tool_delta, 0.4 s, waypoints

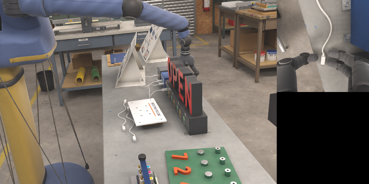R 249 669 1815, 1 100 8, -99 -1 13, 24, tips 0 -24 159, 15 22 160, -15 23 160. Base. Camera 673, -3 37 93, 100 8 0

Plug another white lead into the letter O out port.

R500501504500500500501t500500500i500501501m500500500 B500500500
